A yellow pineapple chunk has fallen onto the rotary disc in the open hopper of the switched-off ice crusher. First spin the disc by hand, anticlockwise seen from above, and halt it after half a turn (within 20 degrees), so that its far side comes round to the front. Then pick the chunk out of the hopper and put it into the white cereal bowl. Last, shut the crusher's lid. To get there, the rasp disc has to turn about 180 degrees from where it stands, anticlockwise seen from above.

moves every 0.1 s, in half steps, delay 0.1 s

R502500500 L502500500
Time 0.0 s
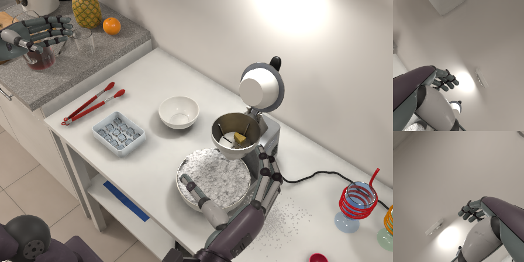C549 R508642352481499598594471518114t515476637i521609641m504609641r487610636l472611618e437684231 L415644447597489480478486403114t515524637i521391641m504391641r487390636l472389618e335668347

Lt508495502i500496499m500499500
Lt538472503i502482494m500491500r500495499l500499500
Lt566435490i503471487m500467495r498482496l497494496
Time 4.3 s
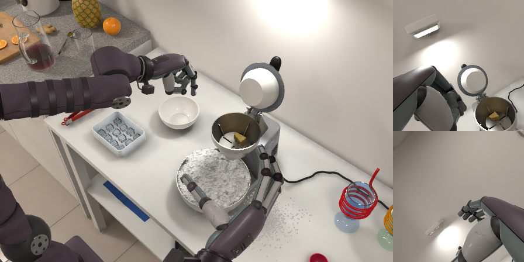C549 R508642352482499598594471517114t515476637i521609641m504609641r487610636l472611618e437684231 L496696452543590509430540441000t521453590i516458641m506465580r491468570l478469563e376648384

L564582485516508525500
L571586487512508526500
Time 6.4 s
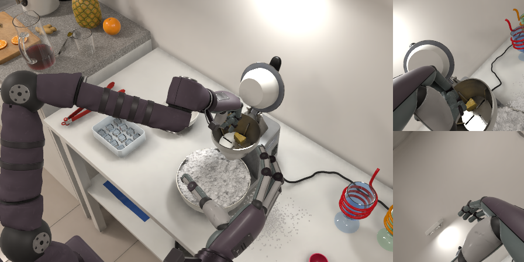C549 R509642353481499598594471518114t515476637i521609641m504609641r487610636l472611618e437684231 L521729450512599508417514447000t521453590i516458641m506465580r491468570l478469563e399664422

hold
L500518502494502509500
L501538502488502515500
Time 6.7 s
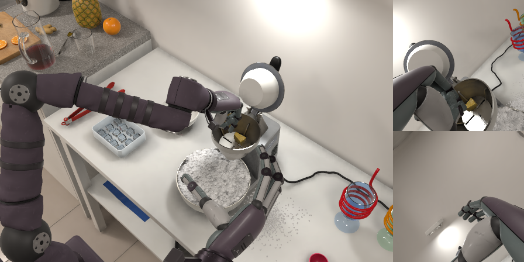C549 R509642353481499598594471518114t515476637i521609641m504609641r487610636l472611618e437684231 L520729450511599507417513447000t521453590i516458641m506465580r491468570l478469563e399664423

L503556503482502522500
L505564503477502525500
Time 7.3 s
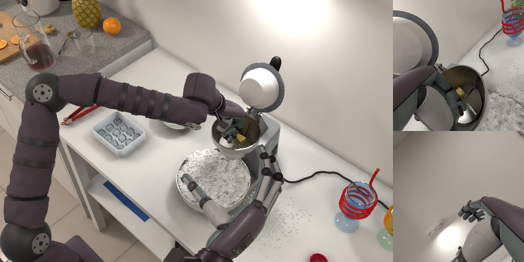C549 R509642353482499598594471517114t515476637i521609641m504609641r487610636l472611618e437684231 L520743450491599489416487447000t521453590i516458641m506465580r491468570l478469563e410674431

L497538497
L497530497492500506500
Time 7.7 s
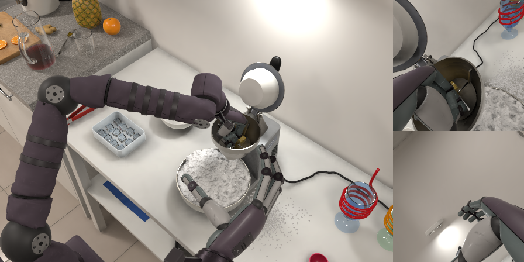C549 R509642353481499598594471518114t515476637i521609641m504609641r487610636l472611618e437684231 L520748449486598483417479448000t521453590i516460640m506465580r491468570l478469563e413678433

Li499497501
hold
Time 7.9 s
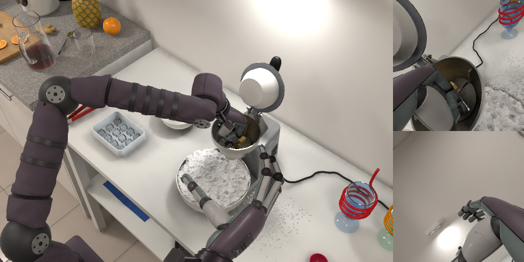C549 R509642353481499598594471518114t515476637i521609641m504609641r487610636l472611618e437684231 L520748450486597483417479449000t521453590i516461639m506465580r491468570l478469563e413679434

Li499495502
hold
Li499494503
L497508497
L497510497i498493503
L501510494494500492500i498492504
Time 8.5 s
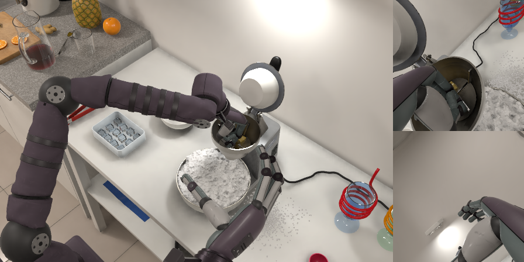C549 R509642353481499598594471518114t515476637i521609641m504609641r487610636l472611618e437684231 L520748449486597482417479448000t521453590i516461639m506465580r491468570l478469563e413679434

L509510490489498485500
L513510489486496476500i498491504
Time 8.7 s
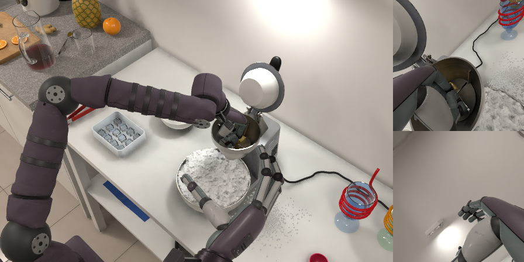C549 R509642353481499598594471518114t515476637i521609641m504609641r487610636l472611618e437684231 L521748449489597480416480449000t521453590i516461639m506465580r491468570l478469563e412679434

L517512490487494470500i498490504
L520512493492494465500i498489504
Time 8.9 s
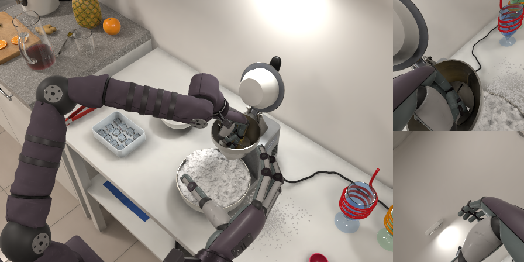C549 R508642353481499598594471518114t515476637i521609641m504609641r487610636l472611618e437684231 L523748448497597477416485448000t521453590i516461639m506465580r491468570l478469563e410679435

L523512498497494464500i497488505
L524510504503494464500
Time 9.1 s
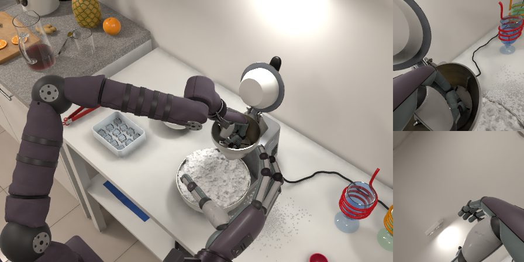C549 R508642352481499598594471518114t515476637i521609641m504609641r487610636l472611618e437684231 L525749447507597476415493447000t521453590i516462638m506465580r491468570l478469563e407678434

L522510510509494465500i497486506e478484490
L519512515515494467500i497485506e483480487
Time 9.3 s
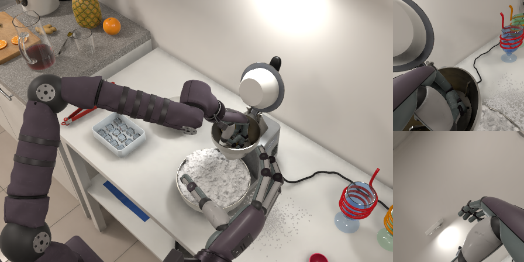C549 R508642352481499598594471518114t515476637i521609641m504609641r487610636l472611618e437684231 L528748448516596478416502446000t521453590i516461639m506465580r491468570l478469563e406677434

L516514517520496470500i497485506e485488492
L510516517525496475500i497485506
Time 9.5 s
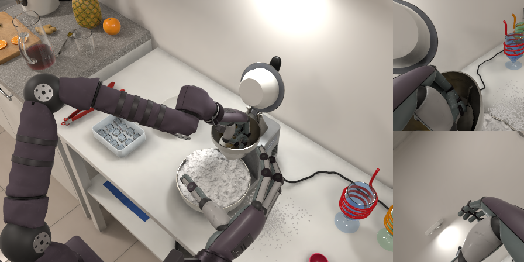C549 R508642352481499598594471518114t515476637i521609641m504609641r487610636l472611618e437684231 L531748450525595484418512444000t521453590i515457641m506465580r491468570l478469563e405675433

L508518517528498480500
L506520518531496485500
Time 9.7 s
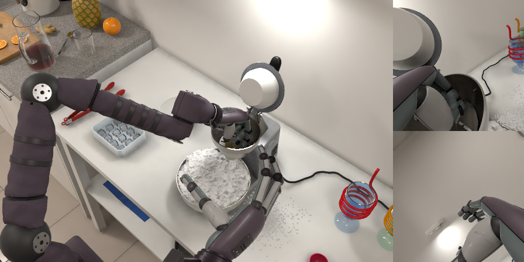C549 R508642352481499598594471518114t515476637i521609641m504609641r487610636l472611618e437684231 L531748452531595492419521445000t521453590i515454642m506465580r491468570l478469563e403675433

L505520520533496492500i498492503
L502518523534496496500
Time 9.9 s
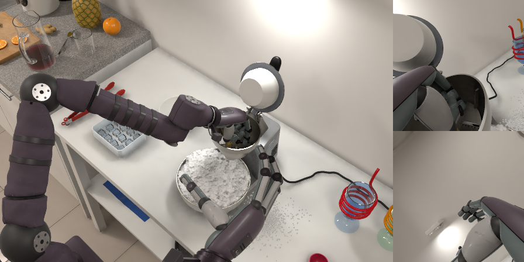C549 R508642352481499598594470518114t515476637i521609641m504609641r487610636l472611618e437684231 L532748454534594501421529446000t521453590i515454642m506465580r491468570l478469563e402678435

L500518525534496503500i498493502
L496516524530496510500
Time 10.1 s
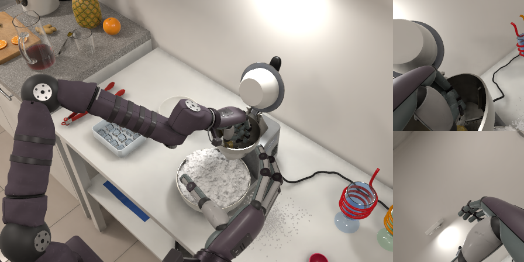C549 R508642352481499598594471518114t515476637i521609641m504609641r487610636l472611618e437684231 L532748456534594510421534449000t521453590i515454642m506465580r491468570l478469563e402680437

L493516521528496513500i499494502
L494514515520496511500i499496501
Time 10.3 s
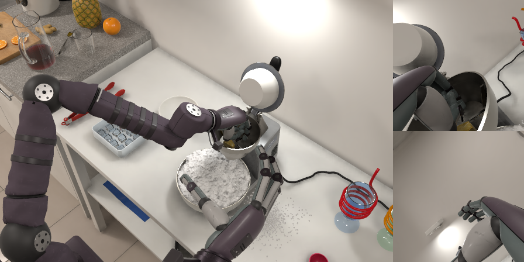C549 R508642352481499598594471517114t515476637i521609641m504609641r487610636l472611618e437684231 L531748458531593518421536450000t521453590i515453642m506465580r491468570l478469563e403679436

L494512509510498509500i499497501
L493500502502500507500i499498501
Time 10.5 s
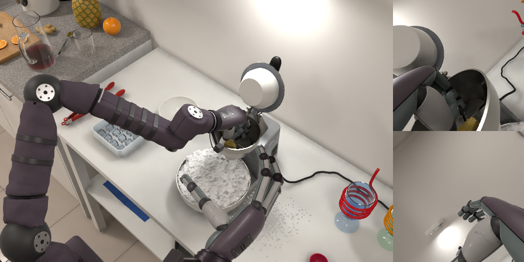C549 R508642352482499598594471517114t515476637i521609641m504609641r487610636l472611618e437684231 L531748459529593523421536451000t521453590i515452642m506465580r491468570l478469563e404678435

L490484498498500508500
L487468493494500509500i499500500
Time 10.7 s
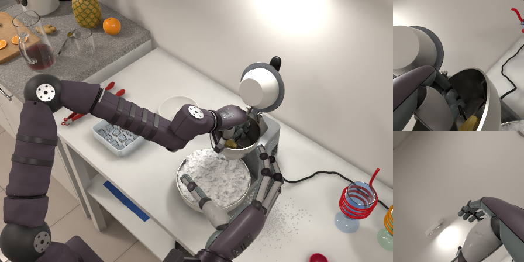C549 R509642353481499598594471517114t515476637i521609641m504609641r487610636l472611618e437684231 L530748459527594522420535451000t521453590i514451643m506465580r491468570l478469563e404677434

L483452485492500508500i500502500
L475442475490500508500i501504499
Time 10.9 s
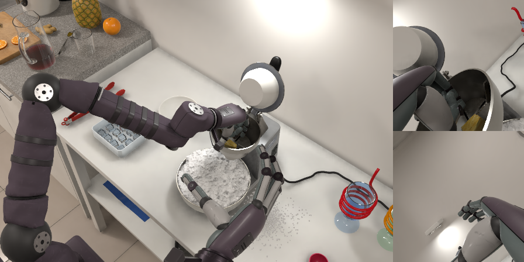C549 R509642353481499598594471518114t515476637i521609641m504609641r487610636l472611618e437684231 L529745458525595520419532451000t521453590i514452643m506465580r491468570l478469563e404674431

L465440468490500508500i501504498
L460438461490500506500i501505497
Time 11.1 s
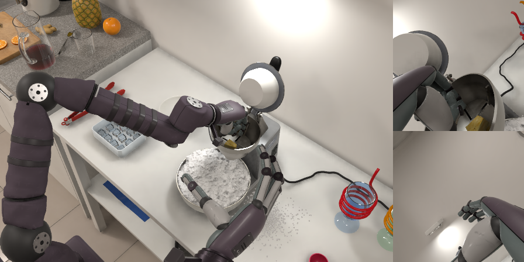C549 R509642353481499598594471518114t515476637i521609641m504609641r487610636l472611618e437684231 L527740456523596517419529450000t521453590i515455642m506465580r491468570l478469563e402669427

L457438458490500506500i500502499
L457438458492500506500i500501499
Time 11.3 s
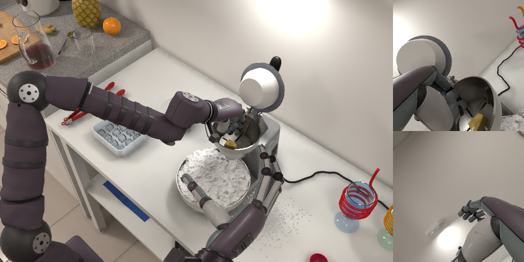C549 R509642353481499598594471518114t515476637i521609641m504609641r487610636l472611618e437684231 L523736453522596515418526449000t521453590i516457641m506465580r491468570l478469563e399665423

L457440458492500506500
L462448461494500507500
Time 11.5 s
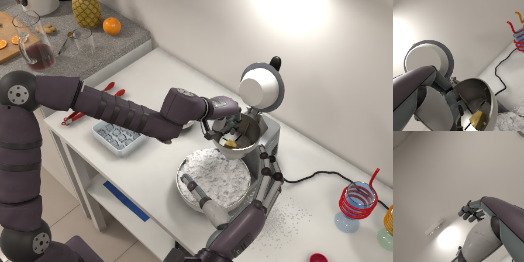C549 R509642353481499598594471518114t515476637i521609641m504609641r487610636l472611618e437684231 L520731450520597513418524448000t521453590i516457640m506465580r491468570l478469563e396661418

L469456467
L481472479
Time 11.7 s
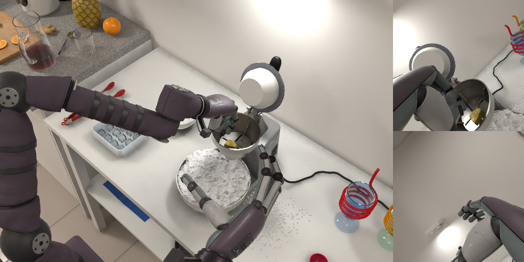C549 R508642353481499598594471518114t515476637i521609641m504609641r487610636l472611618e437684231 L517727447519597512418522448000t521453590i516458640m506465580r491468570l478469563e394658414

L488486489499500504500
hold
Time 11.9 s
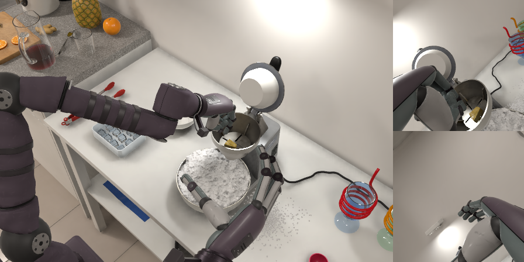C549 R508642353481499598594471518114t515476637i521609641m504609641r487610636l472611618e437684231 L516726445518598511417522448000t521453590i516458640m506465580r491468570l478469563e393657413

hold
hold
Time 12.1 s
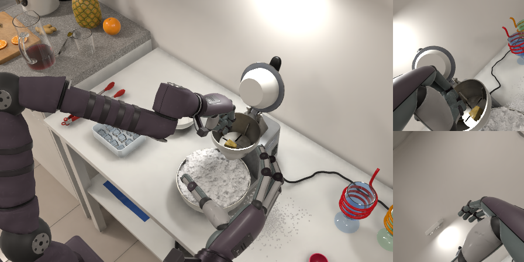C549 R509642353481499598594471518114t515476637i521609641m504609641r487610636l472611618e437684231 L516725445518598511417521448000t521453590i516458640m506465580r491468570l478469563e393657413

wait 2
Lt500500509i499490503
Lt498510533i497468506
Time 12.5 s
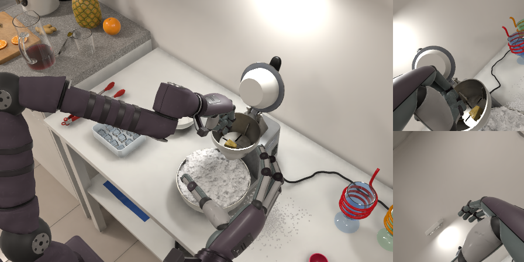C549 R509642353481499598594471518114t515476637i521609641m504609641r487610636l472611618e437684231 L516725445517598511417521448000t521453590i516457640m506465580r491468570l478469563e393657413

Lt496539549i498454505
Lt494567537i500446498
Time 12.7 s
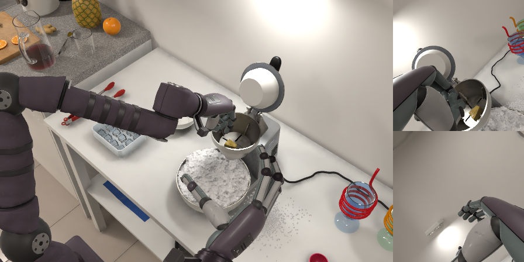C549 R509642353481499598594471518114t515476637i521609641m504609641r487610636l472611618e437684231 L516725445517598511417521448000t521457611i514438645m506465580r491468570l478469563e393657413

Lt496560515i501464495
Lt498534499i502479495
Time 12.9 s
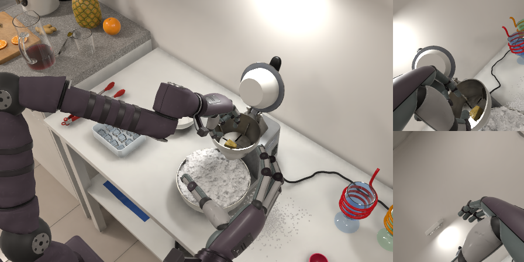C549 R509642353481499598594471518114t515476637i521609641m504609641r487610636l472611618e437684231 L516725445517598511417521448053t516502641i514403644m506465580r491468570l478469563e393657413

Lt500511498i501493498
L500498500t500503499
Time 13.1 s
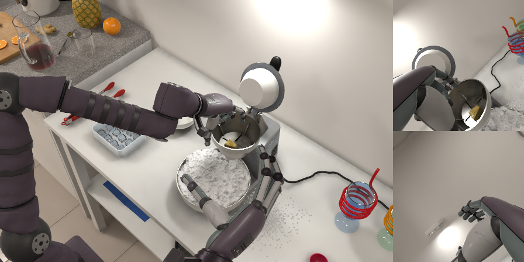C549 R509642353481499598594471518114t515476637i521609641m504609641r487610636l472611618e437684231 L516725445517598511417521448078t516521638i515392641m506465580r491468570l478469563e393657413

Lt500502500
hold
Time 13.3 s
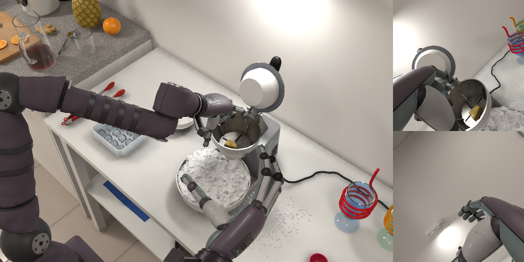C549 R509642353481499598594471518114t515476637i521609641m504609641r487610636l472611618e437684231 L516725445517598511417521448081t516524637i515391641m506465580r491468570l478469563e393657413

Lt500488502i500508500
L501500502498494501500t500485502i500512500
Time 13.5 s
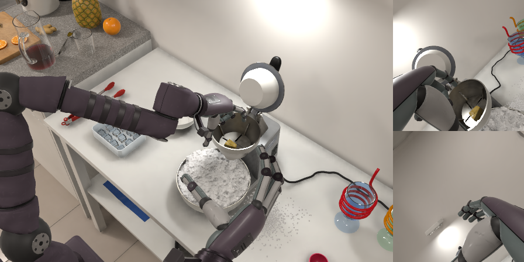C549 R509642353481499598594471518114t515476637i521609641m504609641r487610636l472611618e437684231 L516725445517598511417521448081t515524638i515391641m506465580r491468570l478469563e393657413

L503500505497490503500t500485502i500511500
L506502508497486503500i500511500
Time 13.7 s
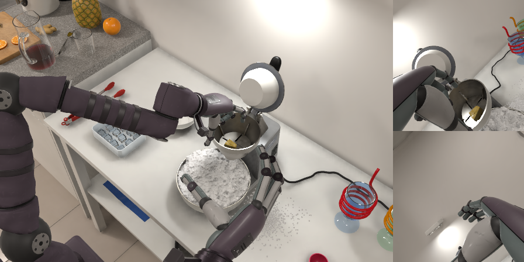C549 R509642353481499598594471518114t515476637i521609641m504609641r487610636l472611618e437684231 L516725445517598511418520447066t515513639i515400641m506465580r491468570l478469563e394658413

L506502508497484505500t500497500i500511500
L507502506497484505500i500511500
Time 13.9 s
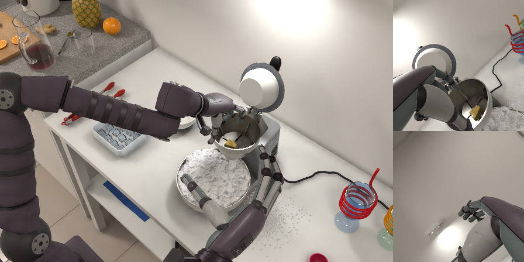C549 R509642353481499598594471518114t515476637i521609641m504609641r487610636l472611618e437684231 L517726446515598511420519443056t516506643i515406641m506465580r491468570l478469563e395658414

L507500506495484505500t499497498i500511500
L506500508495482505500t500490499i500512500
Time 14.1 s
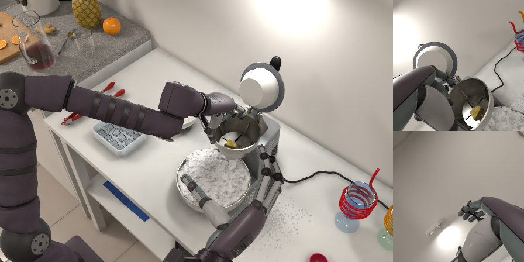C549 R509642353481499598594471517114t515476637i521609641m504609641r487610636l472611618e437684231 L517726447513599510422517440053t515507640i515414641m506465580r491468570l478469563e397659415

L508502508497482505500t500489500i500512500
L506502508497482505500t500490500i500512500
